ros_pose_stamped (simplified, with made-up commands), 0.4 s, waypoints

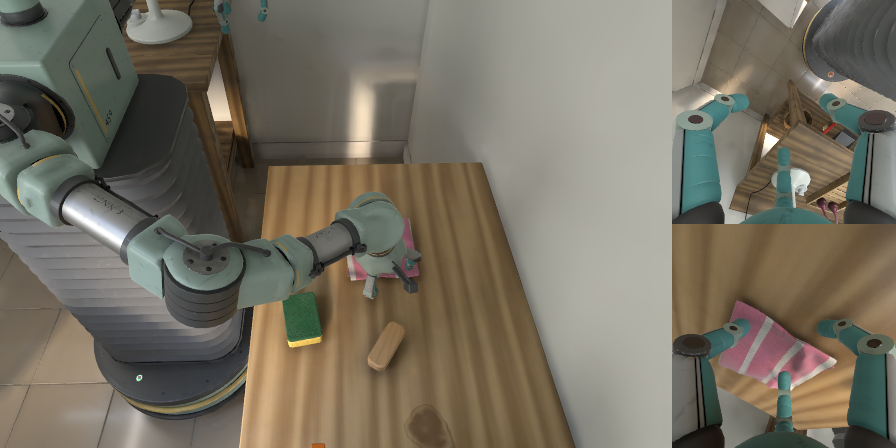R 610 -205 827, 16 26 -95, -99 -2 -17, 86, tips 0 -51 147, 43 25 145, -45 27 146. L 298 323 1094, 0 0 -100, -42 -91 0, 89, tips 0 53 147, 45 -26 147, -46 -27 147. Camera 503 -720 1602, 1 63 -77, 100 -2 0
right_pose: {position: {x: 0.6096, y: -0.2050, z: 0.8275}, orientation: {x: -0.715, y: 0.682, z: 0.034, w: 0.151}}
right_gripper: {position: 0.0857}
right_thumb: {thumb_x: 0.0000, thumb_y: -0.0507, thumb_z: 0.1468}
right_index: {index_x: 0.0427, index_y: 0.0250, index_z: 0.1446}
right_middle: {middle_x: -0.0452, middle_y: 0.0266, middle_z: 0.1463}
left_pose: {position: {x: 0.2981, y: 0.3227, z: 1.0945}, orientation: {x: 0.977, y: -0.214, z: 0.001, w: 0.001}}
left_gripper: {position: 0.0894}
left_thumb: {thumb_x: 0.0000, thumb_y: 0.0526, thumb_z: 0.1470}
left_index: {index_x: 0.0453, index_y: -0.0264, index_z: 0.1467}
left_middle: {middle_x: -0.0459, middle_y: -0.0266, middle_z: 0.1468}

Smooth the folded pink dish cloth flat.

right_pose: {position: {x: 0.6052, y: -0.2086, z: 0.8740}, orientation: {x: -0.714, y: 0.685, z: 0.016, w: 0.142}}
right_gripper: {position: 0.0898}
right_thumb: {thumb_x: 0.0000, thumb_y: -0.0508, thumb_z: 0.1468}
right_index: {index_x: 0.0492, index_y: 0.0277, index_z: 0.1465}
right_middle: {middle_x: -0.0439, middle_y: 0.0261, middle_z: 0.1465}
left_pose: {position: {x: 0.2990, y: 0.3216, z: 1.0946}, orientation: {x: 0.977, y: -0.214, z: 0.001, w: 0.000}}
left_gripper: {position: 0.0897}
left_index: {index_x: 0.0453, index_y: -0.0266, index_z: 0.1467}
left_middle: {middle_x: -0.0464, middle_y: -0.0261, middle_z: 0.1465}
